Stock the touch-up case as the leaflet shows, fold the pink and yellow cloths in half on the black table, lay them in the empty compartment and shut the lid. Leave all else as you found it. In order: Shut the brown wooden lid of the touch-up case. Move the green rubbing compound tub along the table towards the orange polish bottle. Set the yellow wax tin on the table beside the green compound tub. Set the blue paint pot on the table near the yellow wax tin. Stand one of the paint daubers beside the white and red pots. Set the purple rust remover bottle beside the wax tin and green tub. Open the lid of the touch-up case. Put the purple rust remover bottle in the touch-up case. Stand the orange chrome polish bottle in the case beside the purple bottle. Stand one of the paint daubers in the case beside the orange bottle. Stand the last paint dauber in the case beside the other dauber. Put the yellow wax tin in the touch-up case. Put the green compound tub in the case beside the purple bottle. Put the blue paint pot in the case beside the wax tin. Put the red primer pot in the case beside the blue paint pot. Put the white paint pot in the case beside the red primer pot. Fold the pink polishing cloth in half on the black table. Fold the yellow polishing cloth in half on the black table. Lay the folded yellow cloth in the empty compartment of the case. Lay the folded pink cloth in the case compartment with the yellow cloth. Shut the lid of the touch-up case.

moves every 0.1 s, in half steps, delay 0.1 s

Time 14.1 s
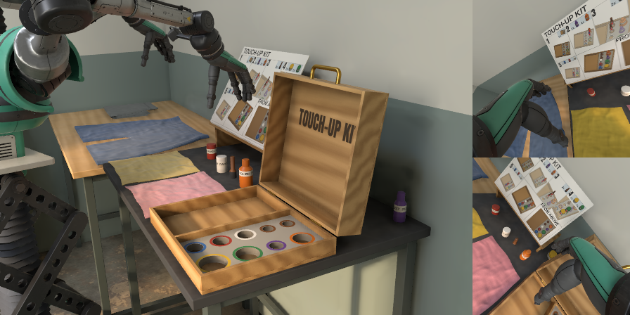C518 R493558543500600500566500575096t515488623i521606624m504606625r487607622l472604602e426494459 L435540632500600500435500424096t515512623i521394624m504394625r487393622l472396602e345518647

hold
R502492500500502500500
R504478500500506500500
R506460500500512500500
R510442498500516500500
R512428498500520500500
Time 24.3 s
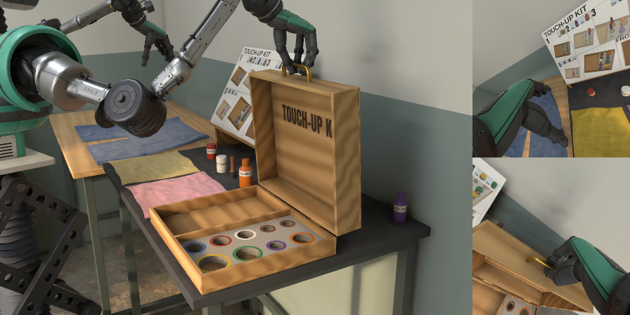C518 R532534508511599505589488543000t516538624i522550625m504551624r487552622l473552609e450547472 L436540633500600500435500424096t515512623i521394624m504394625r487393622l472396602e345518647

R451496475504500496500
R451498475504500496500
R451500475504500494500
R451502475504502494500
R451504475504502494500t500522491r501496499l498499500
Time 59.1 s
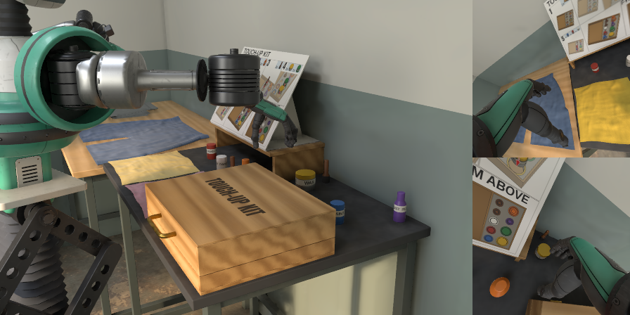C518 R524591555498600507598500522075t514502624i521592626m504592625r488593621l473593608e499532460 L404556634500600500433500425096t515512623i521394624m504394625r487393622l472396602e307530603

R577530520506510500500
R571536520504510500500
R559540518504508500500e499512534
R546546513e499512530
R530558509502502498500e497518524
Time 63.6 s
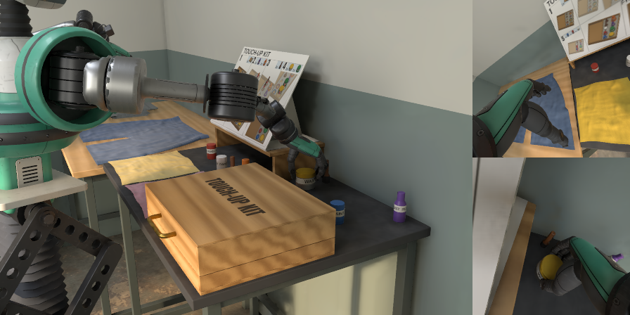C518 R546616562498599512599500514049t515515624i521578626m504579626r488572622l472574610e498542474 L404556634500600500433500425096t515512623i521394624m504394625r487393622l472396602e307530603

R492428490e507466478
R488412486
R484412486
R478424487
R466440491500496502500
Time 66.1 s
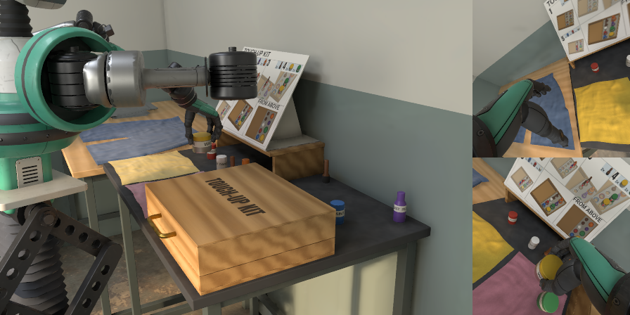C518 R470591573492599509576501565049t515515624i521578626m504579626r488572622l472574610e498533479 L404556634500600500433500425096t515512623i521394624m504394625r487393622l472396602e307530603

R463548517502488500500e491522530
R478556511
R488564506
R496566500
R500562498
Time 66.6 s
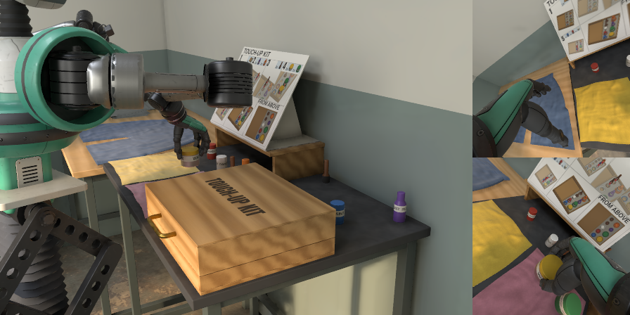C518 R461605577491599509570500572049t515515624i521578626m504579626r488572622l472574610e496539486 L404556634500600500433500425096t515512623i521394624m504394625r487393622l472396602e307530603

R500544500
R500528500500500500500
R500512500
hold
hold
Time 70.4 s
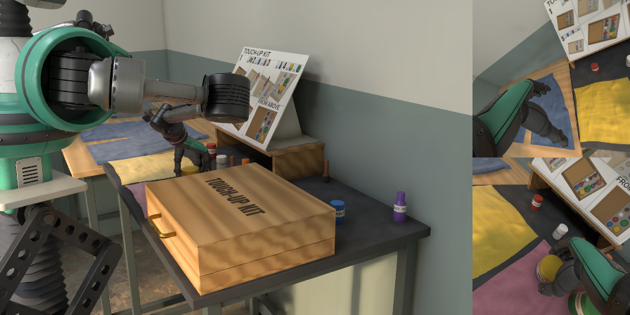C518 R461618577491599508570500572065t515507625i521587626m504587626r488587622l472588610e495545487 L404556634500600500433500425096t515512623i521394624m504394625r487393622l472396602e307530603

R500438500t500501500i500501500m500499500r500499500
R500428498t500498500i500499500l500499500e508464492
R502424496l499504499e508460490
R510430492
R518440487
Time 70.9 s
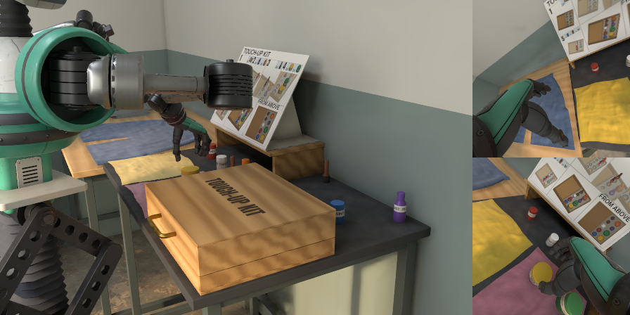C518 R461602577491599509570500572061t515509625i521586626m504585626r488586622l473583611e497538485 L404556634500600500433500425096t515512623i521394624m504394625r487393622l472396602e307530603

R529452479498506500500l500500499
R537460471498512500500l500500499
R547474463498514498500l501500500
R555484456498514498500l499505498e508486446
R563490452498516500500e506486440
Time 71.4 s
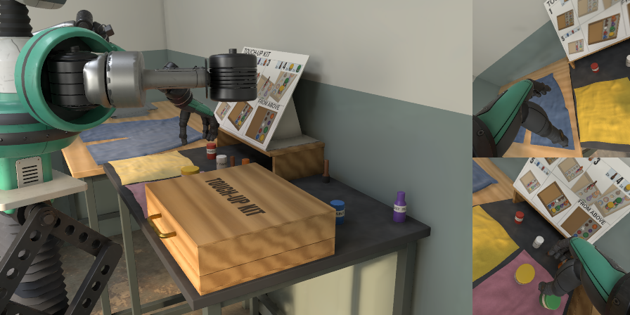C518 R469590571492599508574500567062t515508625i521585626m504585626r488586622l474583611e499533476 L404556634500600500433500425096t515512623i521394624m504394625r487393622l472396602e307530603

R566494450498516500500l500500499
R566496450496516498500l499503499
R566496450496516498500
R565496452496516498500
R566496450498516500500
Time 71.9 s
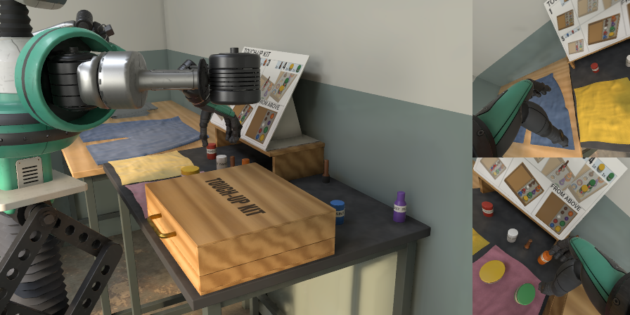C518 R486588558494600507583501556062t515508625i521585626m504585626r488586622l473584611e499531460 L404556634500600500433500425096t515512623i521394624m504394625r487393622l472396602e307530603

R566496450498516500500
R566496450498514498500e490492448
R566496450496514498500
R566496450498516498500
R566496450498516500500
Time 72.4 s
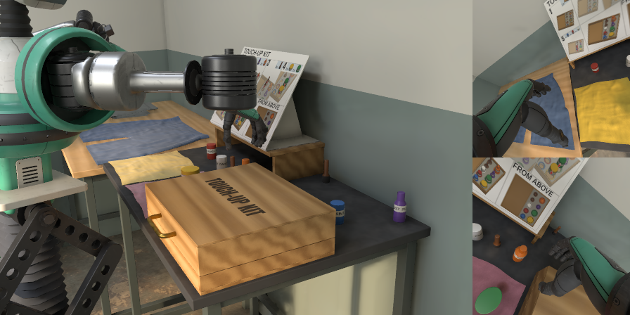C518 R503588545496600506590501544062t515508625i521585626m504585626r488586622l473584611e497530446 L404556634500600500433500425096t515512623i521394624m504394625r487393622l472396602e307530603

R568496450498516500500
R566496450496516498500
R566496450496516498500
R566496450498516498500
R566496450498516498500
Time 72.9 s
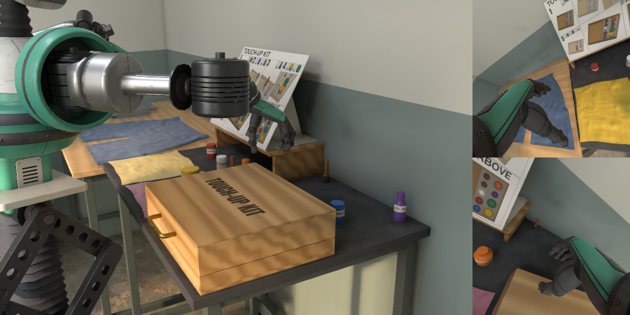C518 R520587532498600504595501531062t515508625i521585626m504585626r488586622l473584611e493531436 L404556634500600500433500425096t515512623i521394624m504394625r487393622l472396602e307530603

R566496450498516498500
R565494452498516500500
R565496452498516500500
R566496450496516498500
R565498452496516498500
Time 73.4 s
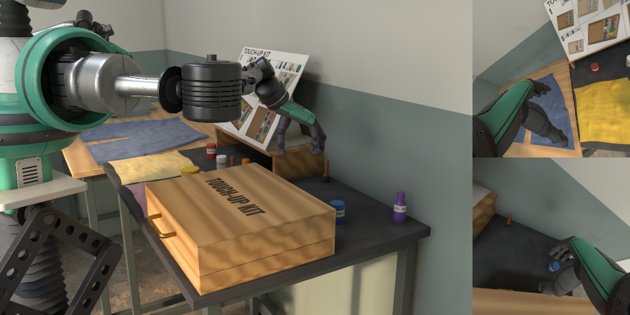C518 R537586519498600503599501517062t515508625i521585626m504585626r488586622l473584611e490531431 L404556634500600500433500425096t515512623i521394624m504394625r487393622l472396602e307530603

R561500454498516498500
R555510458498514498500
R547520463498514498500
R537532471498510498500
R529544479
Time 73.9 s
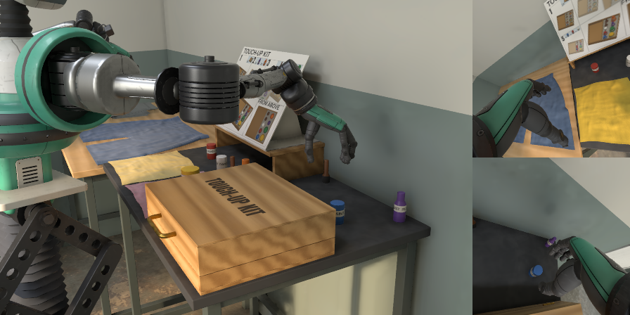C518 R553588508500600500600500503062t515508625i521585626m504585626r488586622l473584611e490531429 L404556634500600500433500425096t515512623i521394624m504394625r487393622l472396602e307530603

R518558487500502500500
R512568492e506502508
R506576498
R502576500
R498574500
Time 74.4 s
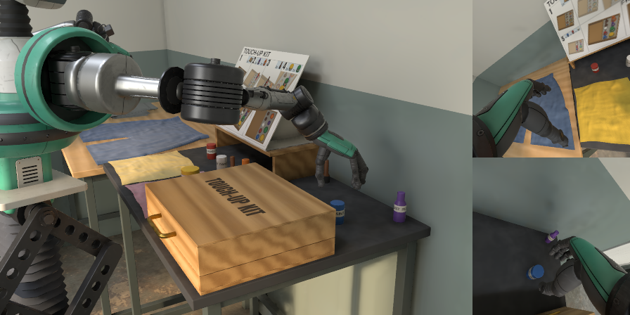C518 R558603504500600500600500501062t515508625i521585626m504585626r488586622l473584611e491533431 L404556634500600500433500425096t515512623i521394624m504394625r487393622l472396602e307530603

R500562500
R500544500
R500530500
hold
R498504500
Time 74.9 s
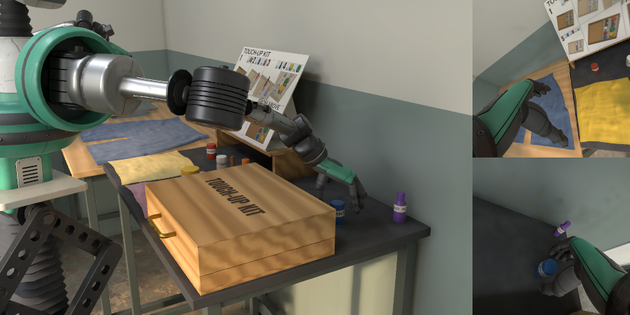C518 R557617504500600500600500501062t515508625i521585626m504585626r488586622l473584611e493536435 L404556634500600500433500425096t515512623i521394624m504394625r487393622l472396602e307530603

hold
hold
Rt500502500i500499500m500497500r500497500
Rt500508500i500493500m500491500r500492500l499498499
Rt500511500i500490500m500488500r500488500l499495499
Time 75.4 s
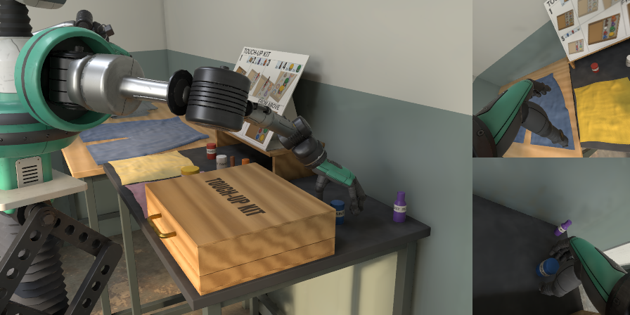C518 R557618504500600500600500501059t515509625i521585626m504583626r488584622l473584611e493536435 L404556634500600500433500425096t515512623i521394624m504394625r487393622l472396602e307530603

Rt500511500i500489500m500487500r500488500
Rt500510500i500488500m500489500r500488500l500493499
Rt500510500i500493500m500494500r500494500l500490499
Rt500504500i500494500m500496500r500496500l500491500
Rt500501499i500496499m500498499r500496500
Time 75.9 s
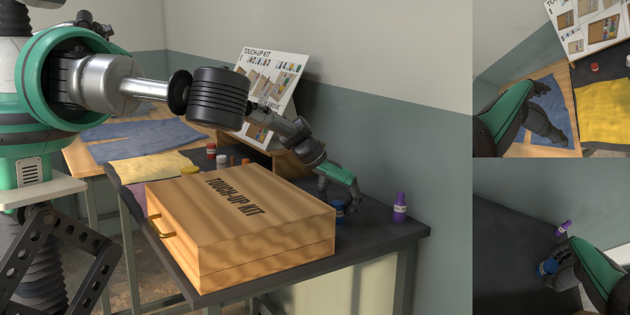C518 R557618504500600500600500501029t515524625i521570626m504568626r488568622l472572609e493536435 L404556634500600500433500425096t515512623i521394624m504394625r487393622l472396602e307530603

Rt500507498i500493498m501496498r500494500l500493500
Rt501514496i500492497m501496498
Rt502516496i499492498
Rt502516496m500496499r500498500l500498500
Ri499491498m500495499
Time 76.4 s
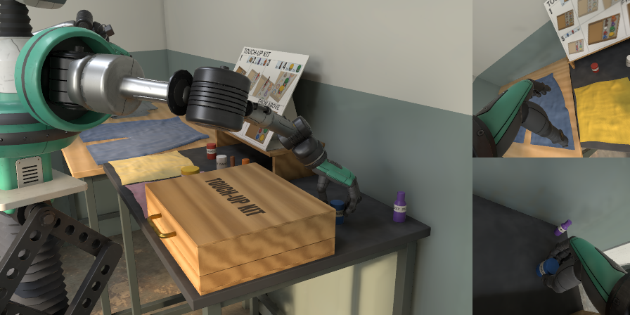C518 R557618504500600500600500501027t515525624i521568625m504566625r488562622l472564609e493536435 L404556634500600500433500425096t515512623i521394624m504394625r487393622l472396602e307530603

Ri500490498
hold
R500496500
R500486500
R500472500
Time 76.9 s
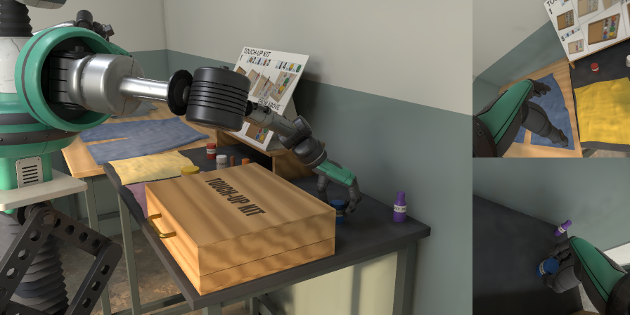C518 R557618504500600500600500501027t515525624i522568626m504566626r488560622l472563609e493536435 L404556634500600500433500425096t515512623i521394624m504394625r487393622l472396602e307530603

R500454500
R500438500t501513497
R500424500
R498420498
R496420502
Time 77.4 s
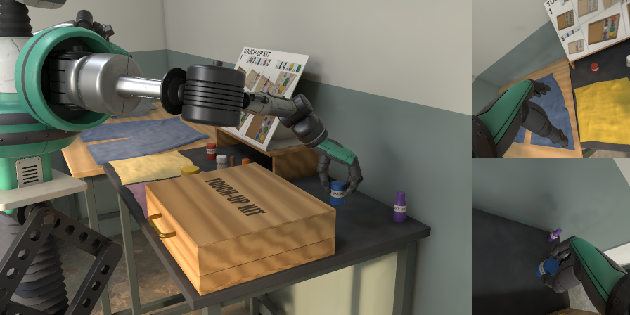C518 R557603504500600500600500501027t515525624i522568626m504566626r488560622l472563609e491533432 L404556634500600500433500425096t515512623i521394624m504394625r487393622l472396602e307530603

R492426506
R484436514
R475448517500496500500
R465462527500492500500
R457472535498488500500
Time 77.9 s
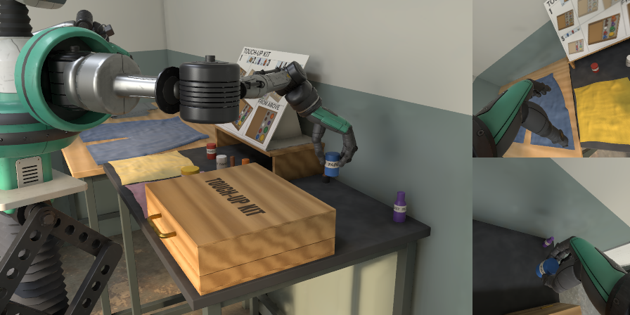C518 R553587507500600500600500503027t515525624i522568626m504566626r488560622l472563609e490531429 L404556634500600500433500425096t515512623i521394624m504394625r487393622l472396602e307530603

R447484542498484500500
R441492546500484500500t501512497
R436498550500484502500
R434500552500484502500e511494518
R434502552500484500500i499492497e511492522
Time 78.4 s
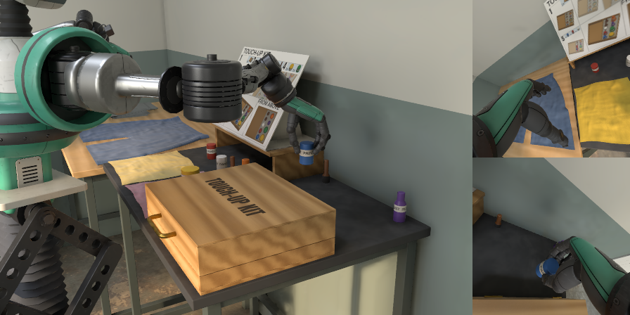C518 R539584519500600500599500516027t515525624i522568626m504566626r488560622l472563609e491531431 L404556634500600500433500425096t515512623i521394624m504394625r487393622l472396602e307530603

R436500552500486500500
R434500552500484500500
R434500552500484500500t501514497i499491498
R434500550500484502500t501515496
R434500552500484502500m500495498
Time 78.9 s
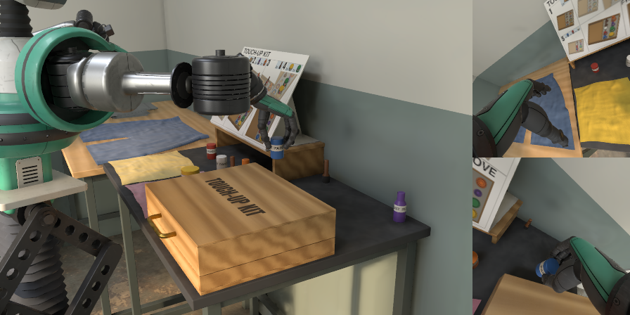C518 R522584532501600500596499530027t515525624i521568625m504566626r488560622l472563609e494530438 L404556634500600500433500425096t515512623i521394624m504394625r487393622l472396602e307530603

R434502552500484500500
R434500552500484500500
R434500552502486500500e513494546
R434500552502484502500e511492550
R434500552500484500500e510494552
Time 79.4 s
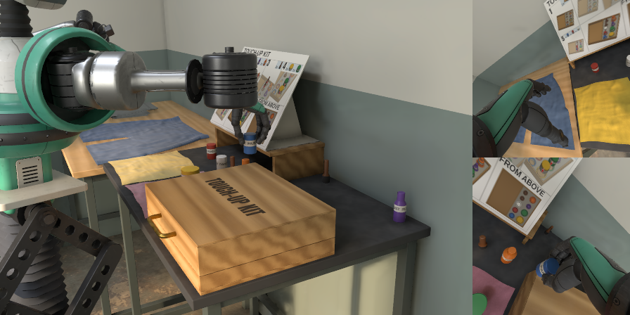C518 R505585546500600500591500542027t515525624i521568625m504566625r488560622l472563609e498530449 L404556634500600500433500425096t515512623i521394624m504394625r487393622l472396602e307530603

R434500550500484500500
R436502552500486500500
R436502552500486500500
R436502554500484500500
R438504554500484500500e498498564
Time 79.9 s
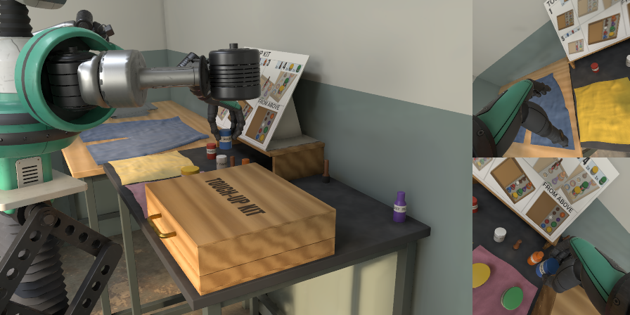C518 R488585559500600500584500554027t515525624i521568625m504566625r488560622l472563609e500530464 L404556634500600500433500425096t515512623i521394624m504394625r487393622l472396602e307530603

R440506556500486502500e494496568
R442508558500486502500e490500570
R442510558502486500500e486504570
R444510558502488500500
R444510560500488500500
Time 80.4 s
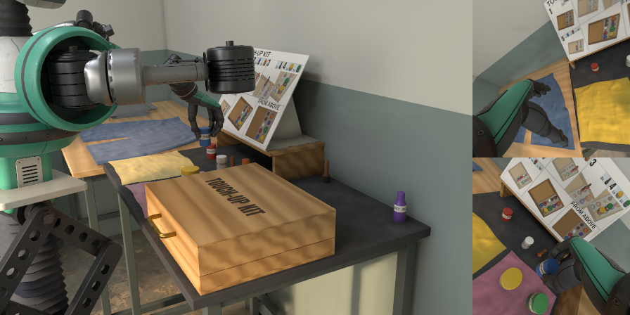C518 R473587574500600500576500565027t515525624i521568625m504566625r488560622l472563609e498530482 L404556634500600500433500425096t515512623i521394624m504394625r487393622l472396602e307530603

R444512560500486500500
R444512560502486500500
R444512560502488500500e472504561
R444512560500488500500e466502565
R444512560500486500500e462506563
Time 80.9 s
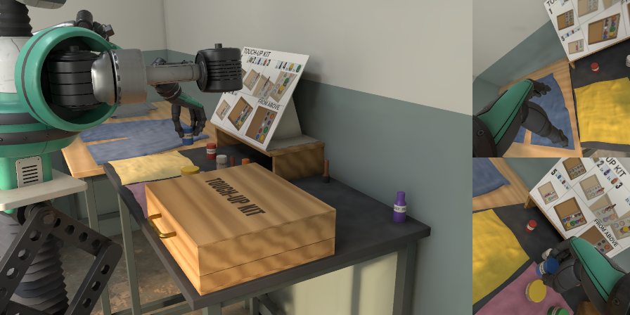C518 R459591590500600500568500573027t515525624i521568625m504566625r488560622l472563609e491532499 L404556634500600500433500425096t515512623i521394624m504394625r487393622l472396602e307530603

R446516558502486500500e462512555
R450524555502488500500e460514553
R459534545502490500500
R469542533502492500500
R481554519
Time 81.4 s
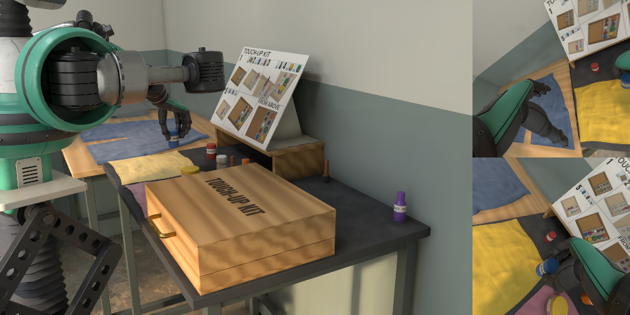C518 R446597604500600500560500580027t515525624i521568625m504566625r488560622l472563609e482535514 L404556634500600500433500425096t515512623i521394624m504394625r487393622l472396602e307530603

R490562510
R498564504500500500500
R500558500t500514497i500490498e490524506
R500544500
R500528500
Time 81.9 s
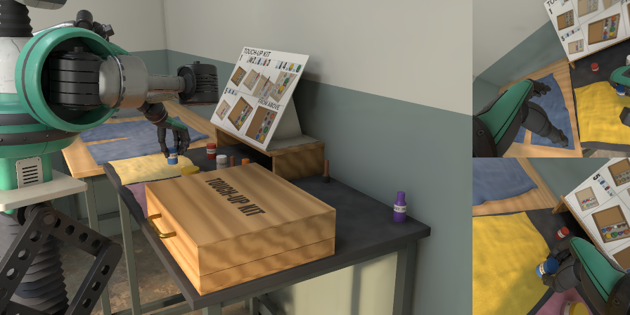C518 R444613606500600500559500581027t515525624i521568626m504566625r488560622l472563609e477543517 L404556634500600500433500425096t515512623i521394624m504394625r487393622l472396602e307530603

R500512500
hold
Rt501513497i499491498
hold
R500500498
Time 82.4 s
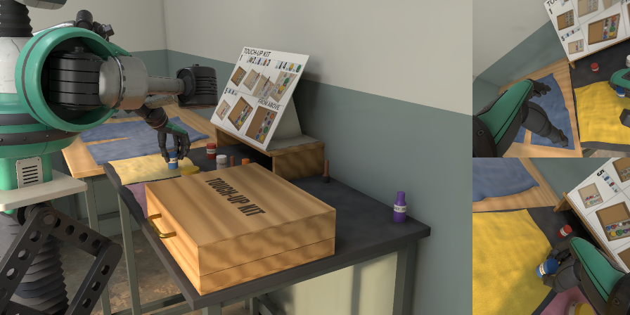C518 R444615606500600500559500581027t515525624i521568626m504566625r488560622l472563609e477544517 L404556634500600500433500425096t515512623i521394624m504394625r487393622l472396602e307530603

R500502498t501512498i500492498
R500504498t501511498
R500504500
R498506500i499493498m501496498
R498506500t501510498
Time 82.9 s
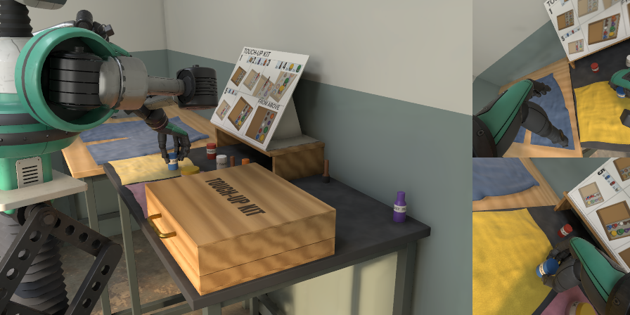C518 R444616606500600500559500581027t515524624i522567626m504566625r488560622l472563609e477545517 L404556634500600500433500425096t515512623i521394624m504394625r487393622l472396602e307530603

R500504498m500497499
R500504498t501511497
R500506498t501512497m500496499
R500506500i500492498
R500504500t501514497i500491498
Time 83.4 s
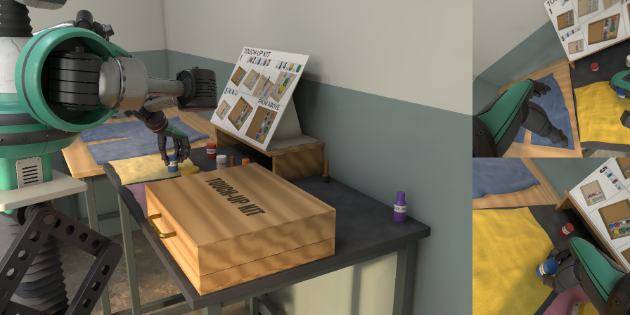C518 R444618606500600500559500581027t515525624i521568626m504566625r488560622l472563609e477546517 L404556634500600500433500425096t515512623i521394624m504394625r487393622l472396602e307530603

R500506500t501515497
R500500500m500495499
R500498500
hold
hold
hold
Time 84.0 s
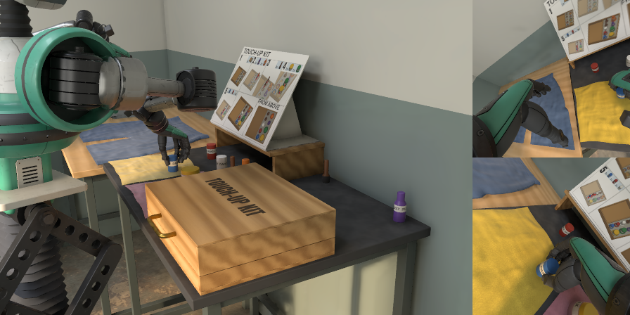C518 R444618606500600500559500581027t515525624i522568626m503566626r488560622l472563609e476546517 L404556634500600500433500425096t515512623i521394624m504394625r487393622l472396602e307530603

hold
Rt502511497i499493498m501496498
Rt501504499i500497499m500499499
Rt500499500i500501500m500501500r500501500l500501500
Rr500502500l500502500
Rt500499500i500502500m500502500r500503500l500503500
Rt500498500i500503500m500503500r500503500l500503500
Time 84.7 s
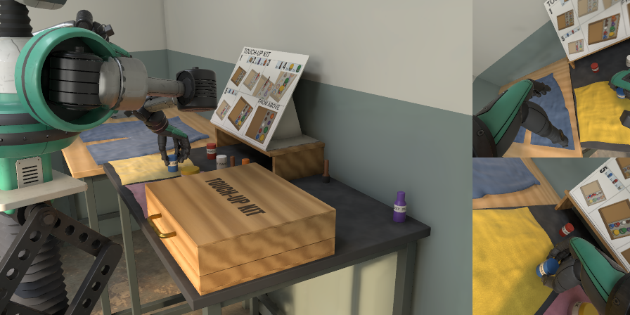C518 R444618606500600500559500581030t515523624i521569626m503567626r488561622l472564609e476546517 L404556634500600500433500425096t515512623i521394624m504394625r487393622l472396602e307530603

Rt500495500i500506500m500507500r500507500l500507500
Rt500493500i500506500m500508500r500510500l500512500
Rt500496500r500510500l500512500
Rr500508500
hold
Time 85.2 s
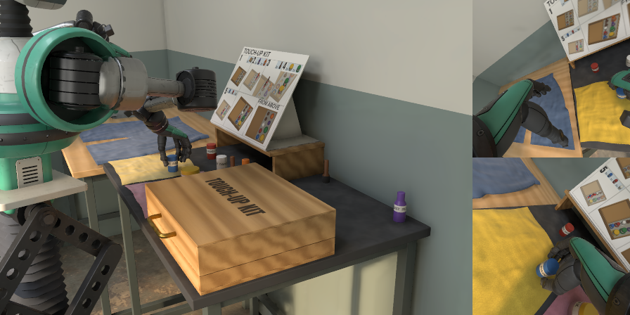C518 R444618606500600500559500581044t515517624i522576626m503576626r488573622l472576609e476546517 L404556634500600500433500425096t515512623i521394624m504394625r487393622l472396602e307530603

Rl501500500
hold
Rm501500500
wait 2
R500488500t500502500i499498500m500499500r500497500l500497500
R500472498t501507499i499496499m500498499
R500452498t500501500i500499500m500499500
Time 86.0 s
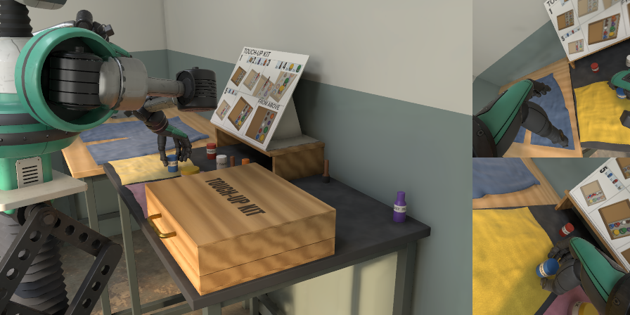C518 R444617606500600500559500581044t515517624i521576626m504576626r488576622l473578609e477546517 L404556634500600500433500425096t515512623i521394624m504394625r487393622l472396602e307530603

R500436498t501506499i500497499m500498499
R504428496t500499500i500499500m500498500
R510428492500502500500t500503500i500498500m500499500e516462490
R520438485502508502500t500498501i500501501e521466483
R531450475504514504500e527474473
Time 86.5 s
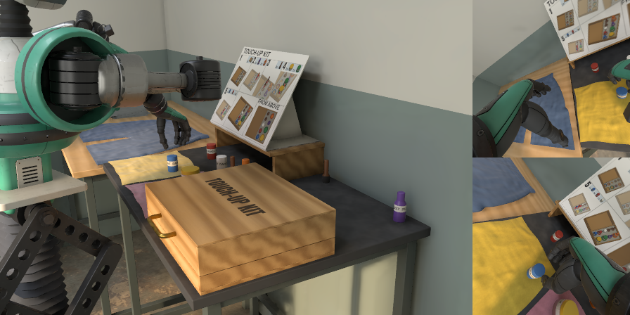C518 R445602605500600500560500580036t515522624i521572625m504574625r488574622l473576609e480539515 L404556634500600500433500425096t515512623i521394624m504394625r487393622l472396602e307530603

R545464463506520504500i500501500
R557476454508524506500t500499500
R566482450510526506500
R568488446508528506500
R568488446508528506500e534496437
